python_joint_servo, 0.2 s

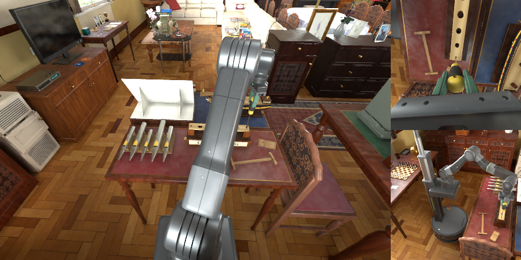R joints 20 54 46 0 80 -119, 666 -290 284, 1 0 -100, 99 14 1, 31. Torso joints 509. Base. Head 0 43. Camera -86 -1 796, 73 0 -68, 0 -100 0
arm.servo_j([0.352, 0.950, 0.795, 0.007, 1.389, -2.069])
arm.gripper.move(0.031)
torso.move(0.509)
base.move(0.000, 0.000, 0.000)
head.move(0.000, 0.751)

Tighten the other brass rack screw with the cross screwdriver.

arm.servo_j([0.353, 0.959, 0.793, 0.014, 1.384, -1.748])
arm.gripper.move(0.023)
